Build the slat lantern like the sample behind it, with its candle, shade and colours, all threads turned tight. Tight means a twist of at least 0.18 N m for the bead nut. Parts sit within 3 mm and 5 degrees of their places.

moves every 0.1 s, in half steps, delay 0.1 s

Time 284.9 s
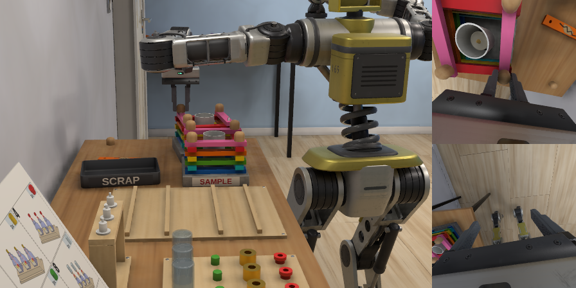C516 R580571731500600500598500519110e651526725 L473601682500600500400500493025e463548611

hold
hold
L500500500500492500500
L500500500500456500500
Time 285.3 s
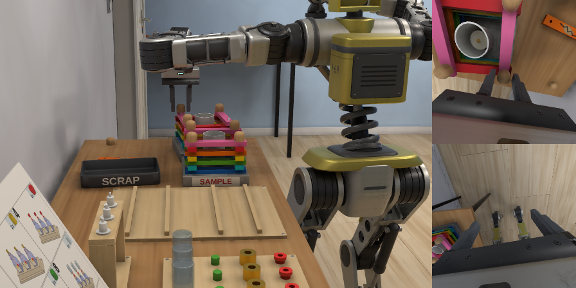C516 R580571731500600500598500519110e651526725 L473601683500600500400500492035e463548611

L500498500500416500500
L500498500500396500500
L500500500500392500500e502506501
L500502500500392500500
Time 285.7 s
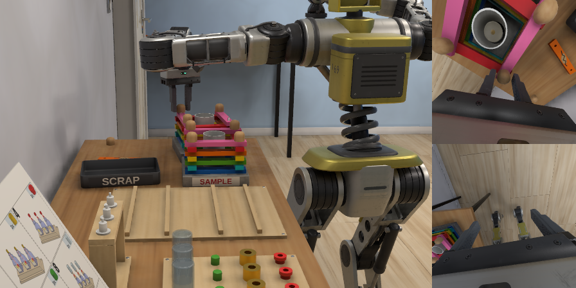C516 R580571731500600500598500519110e651526725 L473601683500600500418500443035e463548611

L500500500500392500500
L500500500500392500500
L502500501500392500500
L500500500500394500500e501504503
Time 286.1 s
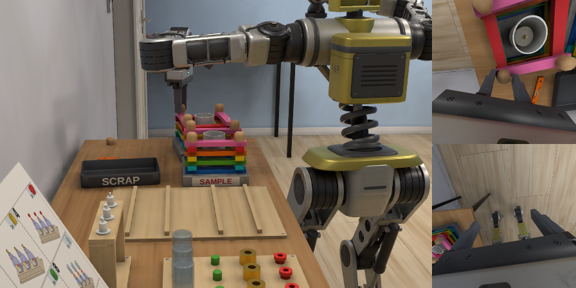C516 R580571731500600500598500519110e651526725 L473601683501600500485500401035e463548611

L500500500500394500500
L500498500500392500500
L500500500498392499500
L500500500498392499500
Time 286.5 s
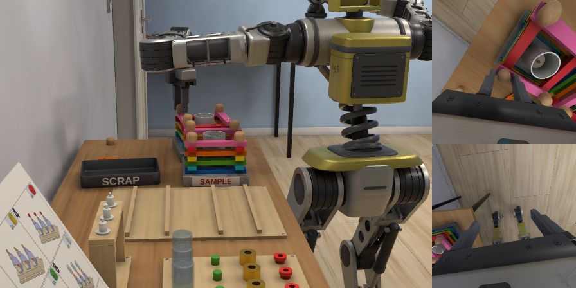C516 R580571731500600500598500519110e651526725 L473601683500600500561500421035e463549611

L500500500500392500500e502508501
L500498500500392500500
L500500500500392500500
L500500500498394499500
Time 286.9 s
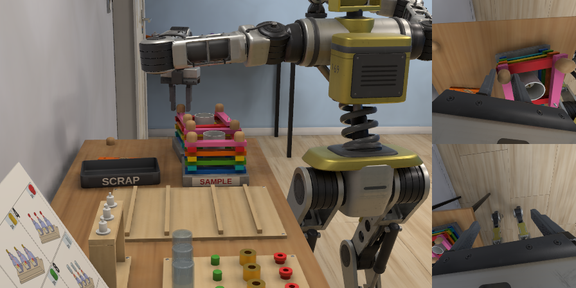C516 R580571731500600500598500519110e651526725 L473600683500600500600500500035e463549611

L500500500500394500500
L500500500500392500500
L500500500500392500500e501504503
L500500500500392500500
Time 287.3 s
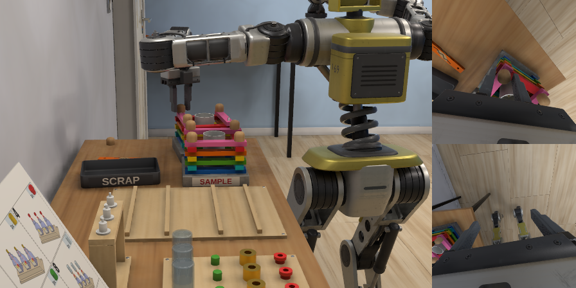C516 R580571731500600500598500519110e651526725 L473601683500600500576500565035e463548611

L500500500500392500500
L500500500500392500500
L499500502500392500500e500502500
L500500500500394500500
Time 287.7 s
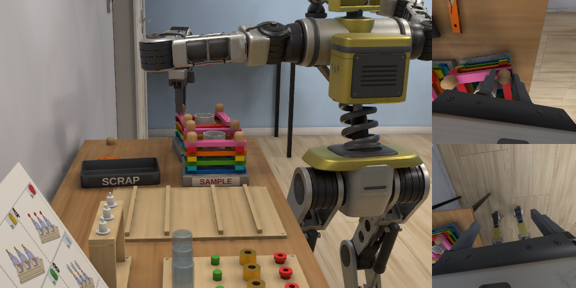C516 R580571731500600500598500519110e651526725 L473600683500600500495500600035e463549611

L500500500500394500500
L500500500498392499500
L500498500500400500500e501504503
L500500500500438500500
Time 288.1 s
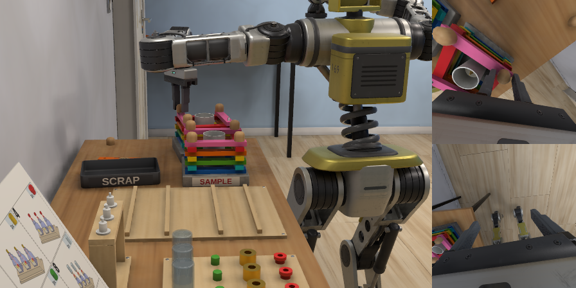C516 R580571731500600500598500519110e651526725 L473600683500600499425501566035e463549611

L500500500500478500500
L500500500500496500500
L500500500500500500465
hold
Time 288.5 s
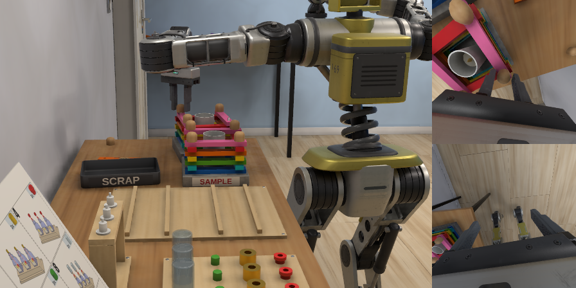C516 R580571731500600500598500519110e651526725 L473600683500600500414500551035e463549611

hold
hold
L500500500500508500500
L500500500500546500500
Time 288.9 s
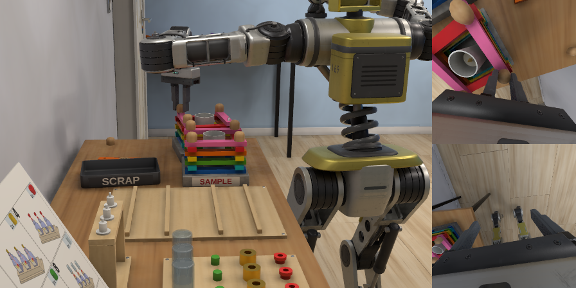C516 R580571731500600500598500519110e651526725 L473600683501600500415501552025e463549611

L500500500500584500500
L500500500500604500500
L500500500500608500500e501504498
L500500500500608500500
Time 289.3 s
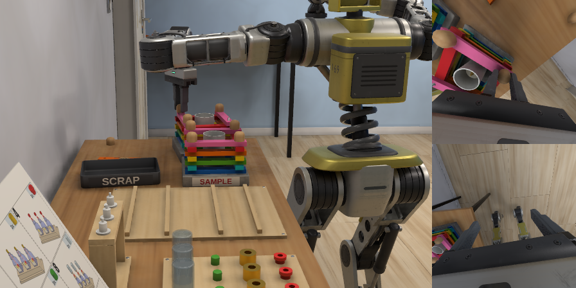C516 R580571731500600500598500519110e651526725 L473600683500600500461501592025e463549611

L500500500501606498500
L500500500501608498500
L500500500500608500500
L500500500502608501500e502504501
